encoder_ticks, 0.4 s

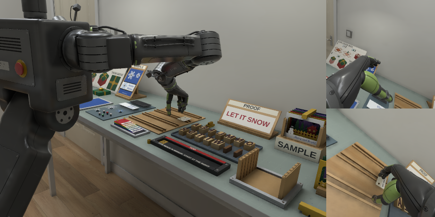R joints 95 44 -116 107 -134 65 -85, 532 -210 875, 0 0 -100, 96 -26 1, 61, tips 15 9 125, 24 85 125, 6 85 126, -10 40 66, -21 39 59. L joints 42 29 -8 135 34 -88 79, 495 151 1175, 51 -69 -51, -86 -43 -26, 96, tips 15 12 123, 21 -106 124, 4 -106 125, -13 -107 122, -28 -104 102. Torso joints 412. Base. Camera -461 -714 1229, 83 48 -30, 51 -86 4
3130,2548,732,3260,527,2791,1076,61,15,9,125,24,85,125,6,85,126,-10,40,66,-21,39,59,2526,2374,1956,3580,2438,1047,2944,96,15,12,123,21,-106,124,4,-106,125,-13,-107,122,-28,-104,102,412,0,0,2048

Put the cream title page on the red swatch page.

3112,2555,729,3163,539,2715,1007,61,15,9,125,24,84,125,6,84,126,-10,40,66,-21,39,59,2526,2374,1956,3580,2438,1046,2944,96,15,12,123,21,-106,124,4,-106,125,-13,-107,122,-28,-104,102,412,0,0,2048
